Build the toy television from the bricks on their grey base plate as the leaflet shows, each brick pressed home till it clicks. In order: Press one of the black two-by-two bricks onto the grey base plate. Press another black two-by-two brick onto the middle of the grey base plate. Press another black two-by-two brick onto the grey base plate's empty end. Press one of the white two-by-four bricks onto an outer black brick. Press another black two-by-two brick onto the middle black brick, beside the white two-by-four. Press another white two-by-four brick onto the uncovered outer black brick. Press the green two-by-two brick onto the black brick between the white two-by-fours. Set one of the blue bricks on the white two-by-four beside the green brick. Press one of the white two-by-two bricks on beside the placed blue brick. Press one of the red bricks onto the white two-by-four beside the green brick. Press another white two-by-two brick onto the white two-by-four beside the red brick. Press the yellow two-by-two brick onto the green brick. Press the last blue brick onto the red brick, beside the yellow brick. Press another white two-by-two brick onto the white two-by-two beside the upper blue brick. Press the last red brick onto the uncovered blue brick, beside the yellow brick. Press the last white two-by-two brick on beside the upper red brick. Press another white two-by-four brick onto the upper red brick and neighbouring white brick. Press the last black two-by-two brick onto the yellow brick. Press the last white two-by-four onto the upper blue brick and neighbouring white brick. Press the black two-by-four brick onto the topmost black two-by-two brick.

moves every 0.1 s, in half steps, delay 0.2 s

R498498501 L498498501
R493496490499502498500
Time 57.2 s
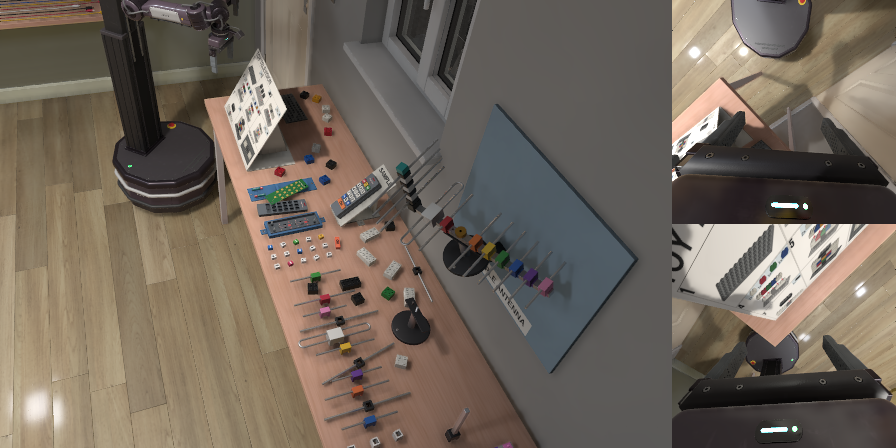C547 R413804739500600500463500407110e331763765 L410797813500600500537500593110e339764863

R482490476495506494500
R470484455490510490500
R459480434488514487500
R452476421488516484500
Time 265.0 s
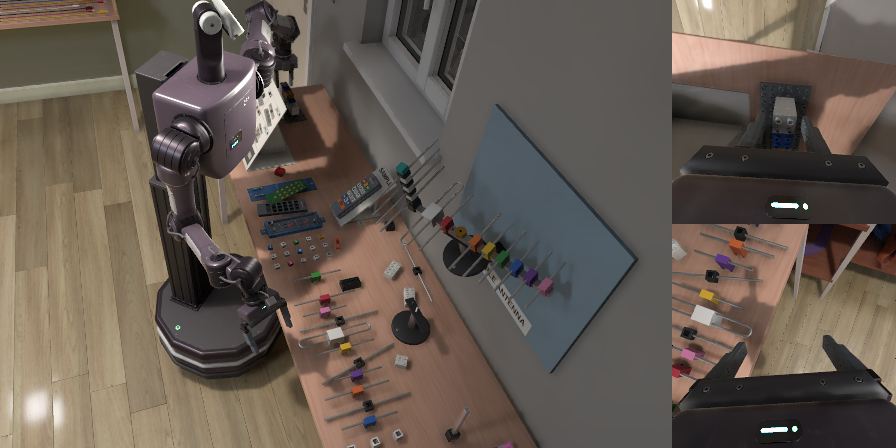C547 R485837455534588466429500429110e413815536 L472843770505599487592500538050e454736710

L500450487502504501500
L502452474502510501500
L506468461501520503500
L512488450501532503500
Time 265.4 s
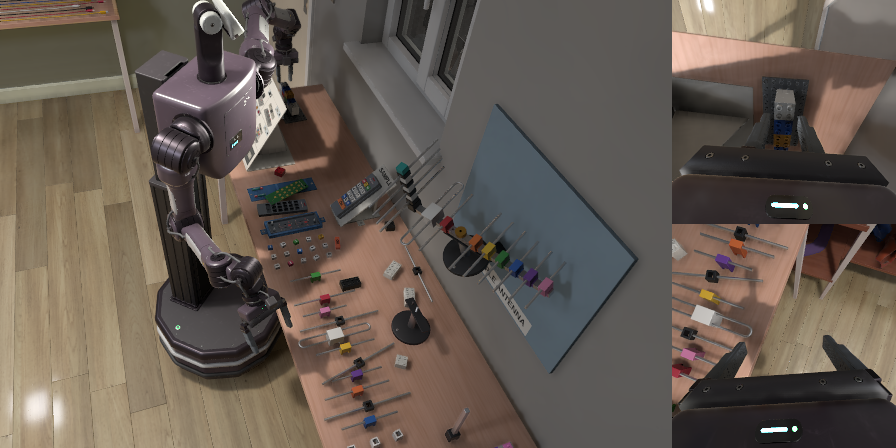C547 R485837455534588466429500429110e412815536 L473835768505599488593500536039e451730709

L513500444500536504500
L513504439500536504500e487478494
L514506437500536504500
L512504437500536504500
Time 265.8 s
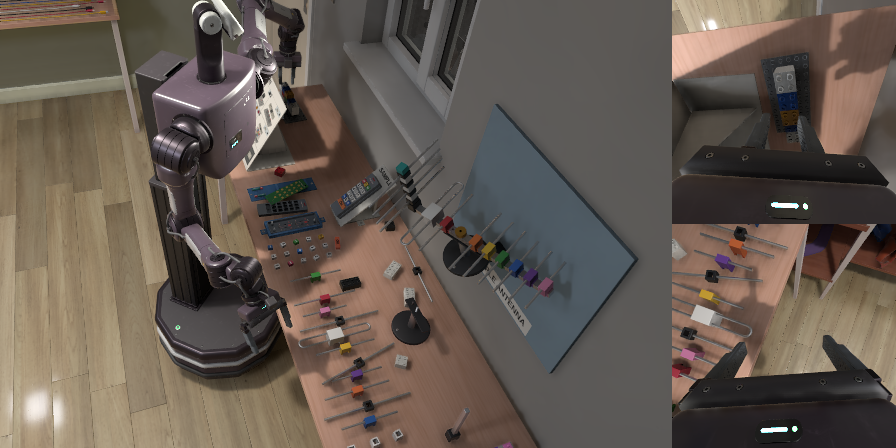C547 R485837455534588466429500429110e412815536 L475832757499599488599503513039e447721707

L511504438500536504500
L513504439500536504500
L514506437500536504500
L514506437500536504500
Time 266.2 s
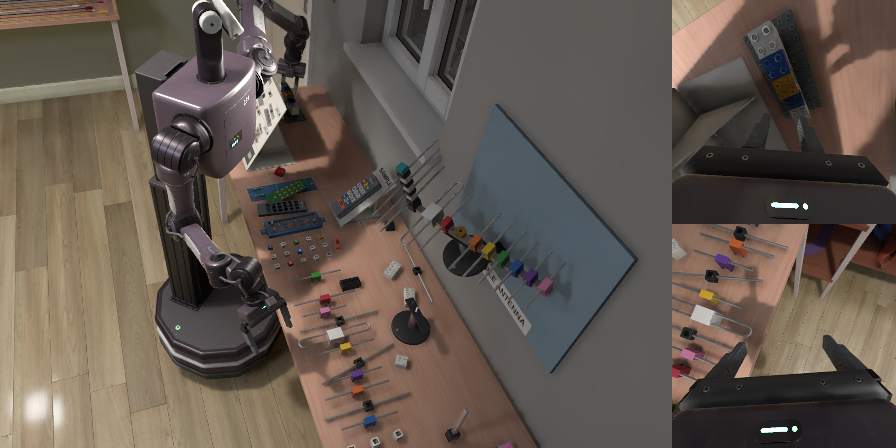C547 R485837455534588466429500429110e412814536 L479834743492599490599506485039e446717705

L513504439500536504500
L513504439499536506500
L511506438497536505500e513498500
L513506439497534505500e513502502
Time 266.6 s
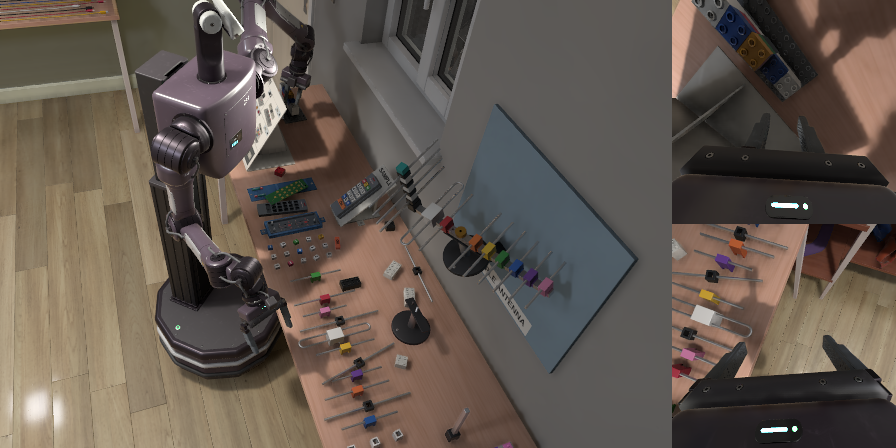C547 R485837455534588466429500429110e412814536 L482835729486599493590510458039e448713704

L513504439499534506500
L513504439499536506500
L513504439497536505500
L513504439496536507500
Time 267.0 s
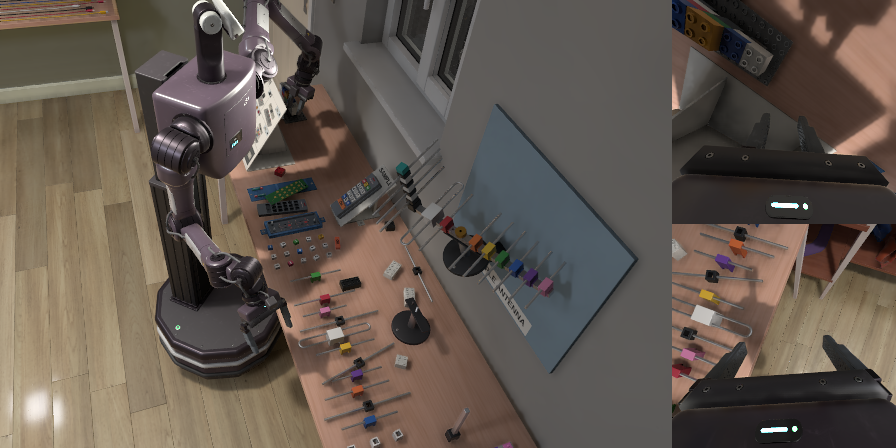C547 R485837455534588466429500429110e412815536 L485837716479598497574514435039e451712704

L514506437496536507500
L513504439496534507500
L512504441496534507500
L512504441496536507500
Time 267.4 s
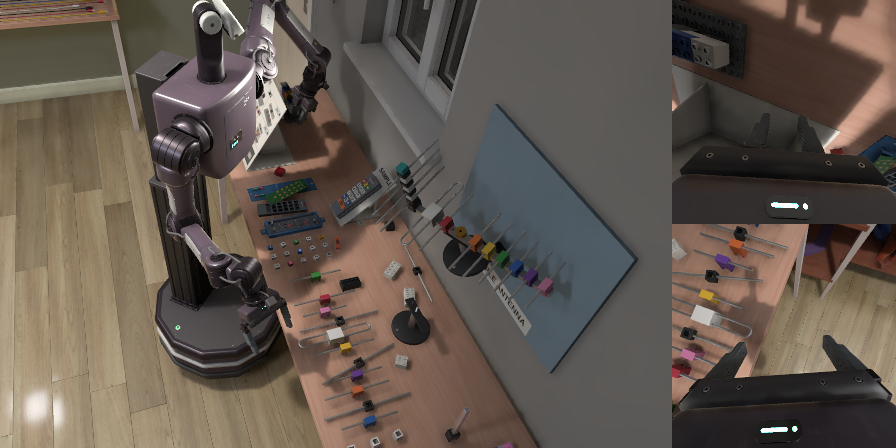C547 R485837455534588466429500429110e412815536 L489838702474597502552516416039e458714705

L513504439496536507500
L513504439496534507500
L512504441496534507500
L509504442495534506500
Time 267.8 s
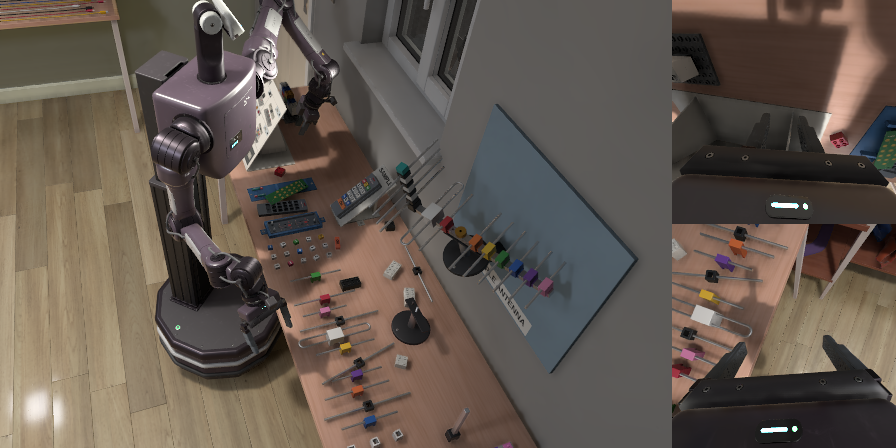C547 R485837455534588466429500429110e412815536 L492839689470595507526515405039e467719706

L502504443494534508500
L495504444496536509500
L483502440496534509500
L470502436494530508500
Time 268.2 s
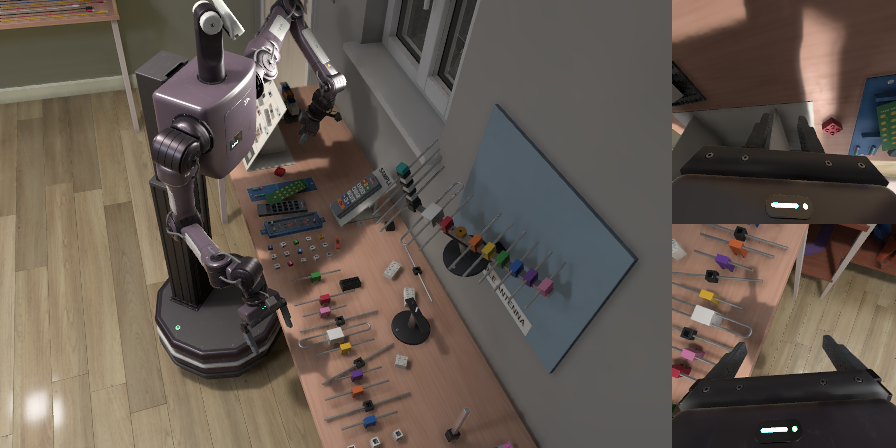C547 R485837455534588466429500429110e412815536 L494840676466593512499512401039e476727706

L450500430493530510500
L436500427492532512500
L433508433492532512500
L438518444493528510500
